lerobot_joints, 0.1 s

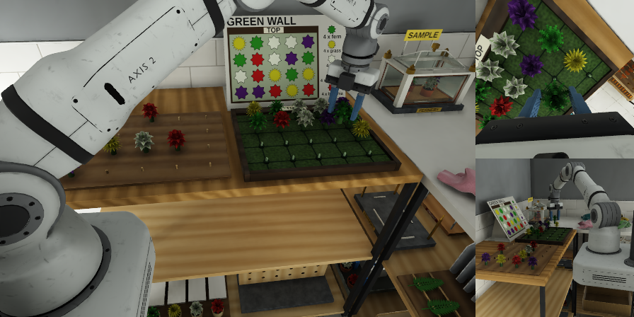R joints 55 56 58 0 66 -13, 461 -583 118, 1 -1 -100, -68 -73 0, 52. Torso joints 512. Base. Camera -199 -246 499, 78 -7 -62, -8 -100 2
{"j1.pos": 55.5, "j2.pos": 55.7, "j3.pos": 58.3, "j4.pos": 0.1, "j5.pos": 65.6, "j6.pos": -12.8, "grip.pos": 47, "t1.pos": 512.4, "forward.pos": 0.0, "left.pos": 0.0, "turn_left.pos": 0.0}

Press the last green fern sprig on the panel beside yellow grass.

{"j1.pos": 55.4, "j2.pos": 57.7, "j3.pos": 58.9, "j4.pos": 0.1, "j5.pos": 63.0, "j6.pos": -12.7, "grip.pos": 36, "t1.pos": 512.3, "forward.pos": 0.0, "left.pos": 0.0, "turn_left.pos": 0.0}
